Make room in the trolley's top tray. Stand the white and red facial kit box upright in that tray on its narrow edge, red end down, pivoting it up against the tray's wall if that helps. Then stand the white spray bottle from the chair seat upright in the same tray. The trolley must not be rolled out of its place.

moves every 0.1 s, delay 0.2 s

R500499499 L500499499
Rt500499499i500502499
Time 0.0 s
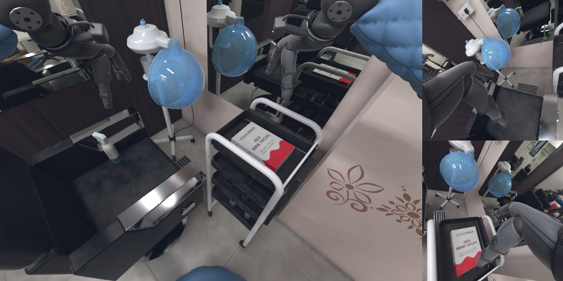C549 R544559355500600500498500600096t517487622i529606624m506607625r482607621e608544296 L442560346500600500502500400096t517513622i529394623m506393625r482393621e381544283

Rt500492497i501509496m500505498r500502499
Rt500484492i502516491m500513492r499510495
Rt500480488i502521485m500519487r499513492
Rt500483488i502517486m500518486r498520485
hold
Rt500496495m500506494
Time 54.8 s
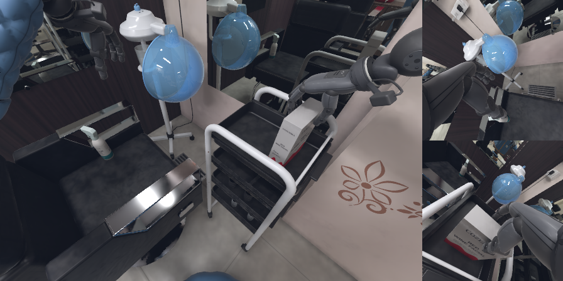C549 R562576340502600507427497569049t516512624i526578625m506577626r485576621e629556269 L430555369488599502494501400074t517499624i528409625m506408625r483409621e397552292

Rt500492499i501510500m500512499r499511500 L455504527502508511500t500495500i500504500m500502500
Rt500495500i501506500m500509499 L455504527503507512500t500499500i500501500
R499497499 L455505527503507512500t500497500i500502500m500502500
R499488499t501500500 L456510525503507511500t500489500i500507500m500505500
R500478498 L457516522503507510500t500499500i500501500m500501500
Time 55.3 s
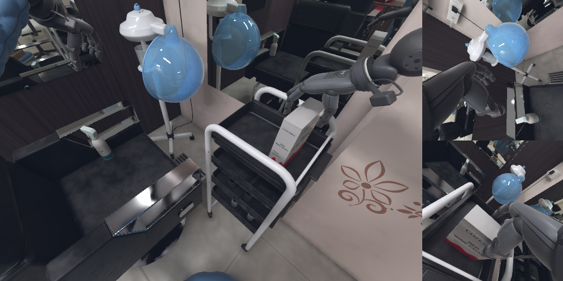C549 R562576340503600507427497569068t516504623i527588625m506589625r484588621e629556269 L407558383470595507481502402066t517494624i527413625m506411625r484412621e394548291

R503470496 L460527517502506509500t500502500i500498500m500499500
R508466494 L466536511502505508500
R520470486 L474544503502503505500
R533476477 L480548496501502503500i500499500
R538480473 L485550491
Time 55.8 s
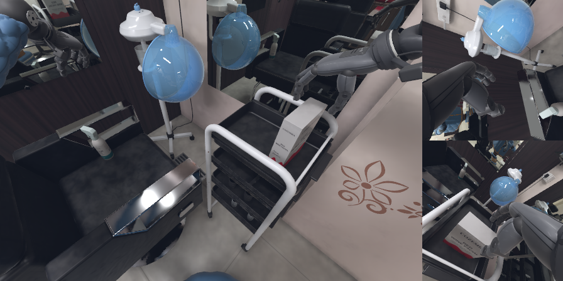C549 R565562338502600508427497569068t517505623i527588625m506589625r484589621e629552271 L382573395454587515469500405065t517494624i527413625m506412625r484412621e395548291

R537482474 L488551489e493522488
R533485478 L488552489
R527487481 L489550490
R521489485 L491545490
R515492489 L492537491
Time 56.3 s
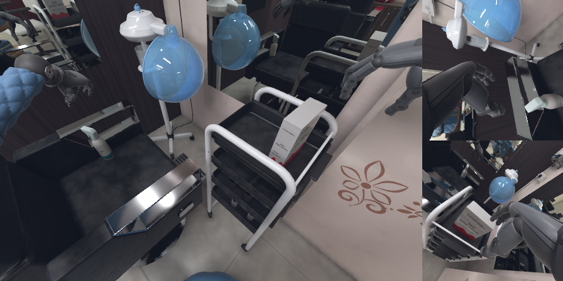C549 R584553326502600508427496569068t517504623i527588625m506589625r484589621e639544254 L374602391453587516467500405065t517494624i527412625m506412625r484412621e390561285

R508495494 L493528493
L496520495
L498510497
R500499499
hold
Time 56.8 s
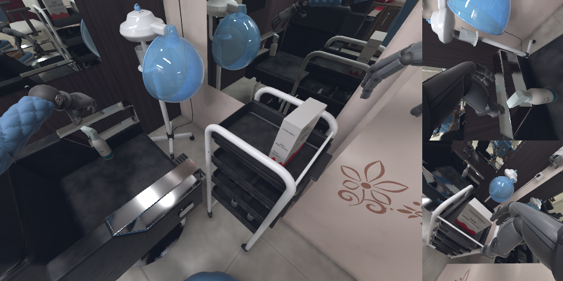C549 R589550323502600508427497569068t517504623i527588625m506589625r484589621e642540247 L370618388453587516467500405065t517494624i527412625m506412625r484412621e390569281

hold
hold
hold
R499499500
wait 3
L498502497500500498500t500497500i500505500m500506500r500505500
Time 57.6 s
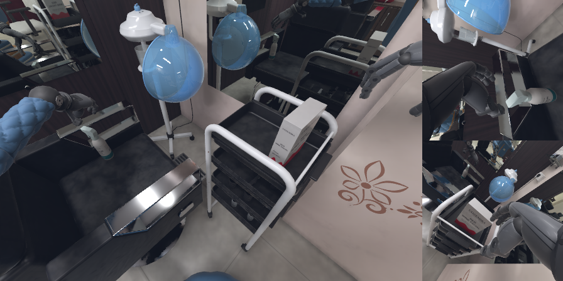C549 R589551323503600507427497569068t517504623i527588625m506589625r484589621e642541247 L370619387453587516467500405065t517494624i527412625m506412625r484412621e390569281

L496507495499500496500t500491500i499510500m500511500r501511500
L494513493498500495500t500490500i499511500m500511500r501511500
L493516493498500494500t500491500i500505500m500505500r500505500
L495518493498500494500t500498500i500503500m500503500r500503500
L499520494499500496500t500498500
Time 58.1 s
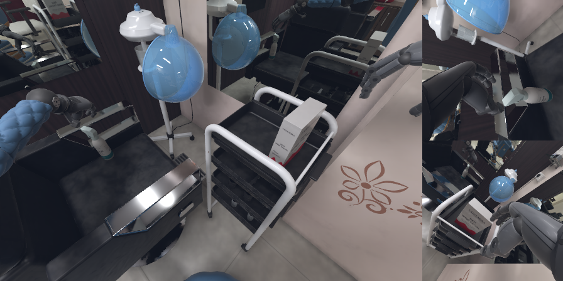C549 R589551323503600507427497569068t517504623i527588625m506589625r484589621e642541247 L369623386457589515467500405050t517487624i526421625m506421625r485421621e391569281

L502519495i500503500
L504516496500500499500t500493498i500505499m500503499
L503511497t500499500i500500499m500500499
L502508497i500498500m500499500
hold
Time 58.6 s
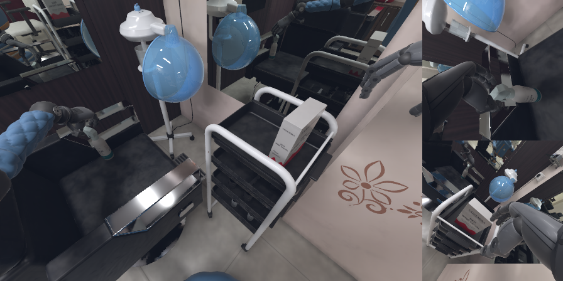C549 R589551323503600507427497569068t517504623i527588625m506589625r484589621e642541247 L368634384463592513467500405040t517482624i526426625m506425624r485424621e395571283

Lt500501500
L501498498
hold
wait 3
L501497497
hold
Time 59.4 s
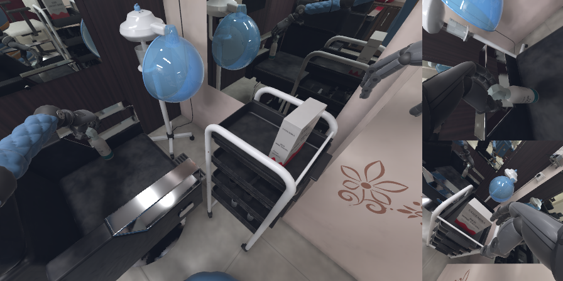C549 R589551323503600507427497569068t517504623i527588625m506589625r484589621e642541247 L369637384463592513467500405042t517483624i526424625m506424624r485424621e396572284

hold
hold
Lt500497500i500503500m500503500r500503500
Lt500494500i500505500m500505500r500505500
Li500505500r500505500
Lt500495500i500505500m500505500r500505500
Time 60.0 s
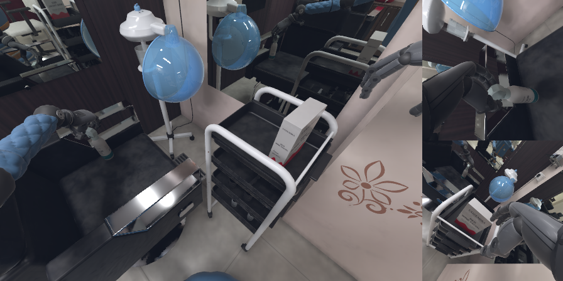C549 R589551323503600507427497569068t517504623i527588625m506589625r484589621e642541247 L369636384463592513467500405041t517482624i526424625m506424624r485424621e396572283

Lt500495500i500505500m500505500r500505500
Lt500495500i500505500m500505500r500505500
Lt500495500i500505500m500505500r500505500
Lt500495500i500505500m500505500r500505500
Lt500495500i499505500m500505500r500505500
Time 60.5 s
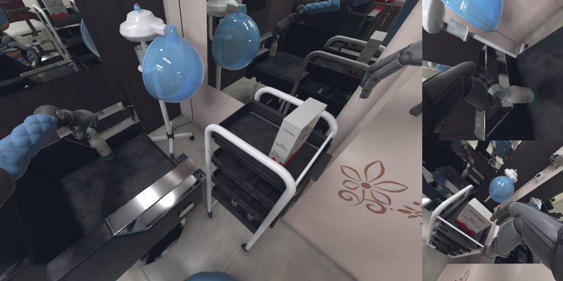C549 R589551323503600507427497569068t517504623i527588625m506589625r484589621e642541247 L369636384463592513467500405025t517474624i525432625m506432624r486433621e396572283

Lt500499500i500501500m500501500r500505500
Lt500493498i500503499m500501499
Lt501486496i500506498m500502499r500502499
Lt501483494i499509497m500503498r500503499
Lt501484495
